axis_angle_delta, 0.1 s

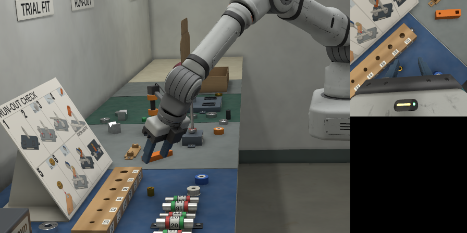R 531 520 93, 44 -25 -86, -50 -87 0, 51. Camera 87 1788 514, 28 -93 -23, -96 -28 -5

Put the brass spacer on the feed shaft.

position: 0.1 3.9 -0.7; rotation: 0.09 -0.07 0.99 4.5
